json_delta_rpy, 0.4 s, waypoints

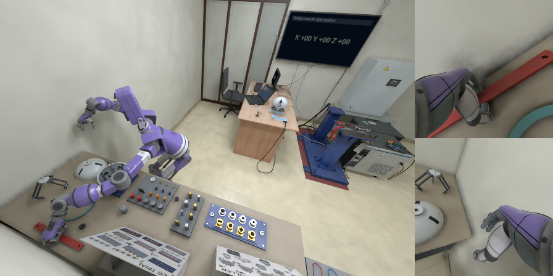R 530 -198 242, 0 0 -100, 100 0 0, 54, tips 15 13 124, 24 81 125, 6 81 125, -10 40 66. L 692 498 -2, 0 0 -100, -69 -72 0, 13, tips 18 -28 106, 18 -67 108, 6 -44 65, -10 -41 57. Base. Camera 124 1105 1000, -37 -68 -63, -90 44 6

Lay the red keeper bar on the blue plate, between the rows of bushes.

{"right": {"position": {"x": -0.3, "y": -0.1, "z": 0.4}, "thumb": {"thumb_x": 0.0, "thumb_y": -0.1, "thumb_z": 0.0}, "index": {"index_x": -0.4, "index_y": 0.0, "index_z": 0.0}, "middle": {"middle_x": 0.3, "middle_y": 0.4, "middle_z": 0.0}, "ring": {"ring_x": -0.1, "ring_y": 0.5, "ring_z": -0.5}}, "left": {"position": {"x": -0.7, "y": -2.1, "z": 36.3}, "rotation": {"roll": 0.0, "pitch": -0.1, "yaw": -0.1}, "grip": 0.00, "thumb": {"thumb_x": 0.6, "thumb_y": -8.9, "thumb_z": -3.7}, "index": {"index_x": 1.3, "index_y": 9.4, "index_z": -3.9}, "middle": {"middle_x": 0.0, "middle_y": -1.0, "middle_z": -2.0}, "ring": {"ring_x": 0.0, "ring_y": -0.2, "ring_z": -0.5}}}
